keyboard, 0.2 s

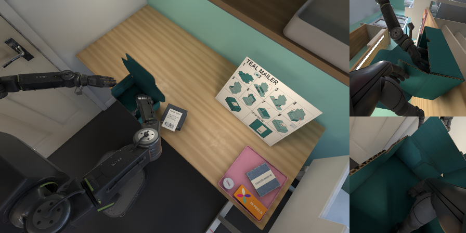R -204 923 430, 7 99 9, -62 -2 79, 77, tips 12 -7 104, 17 82 106, 3 83 105, -10 86 102, -23 85 87. L -367 830 502, 56 71 44, -82 40 40, 68, tips 12 1 104, 17 -78 106, 3 -81 105, -10 -80 102, -23 -80 90. Base. Camera 1736, 1 94 34, 100 -1 0

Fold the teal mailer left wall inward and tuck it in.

R> x1 L> d16 f9 s1 q1 j1 x4 thumb 0 -3 1 index 0 3 1 middle 0 1 0 ring 0 2 0 little 0 2 1
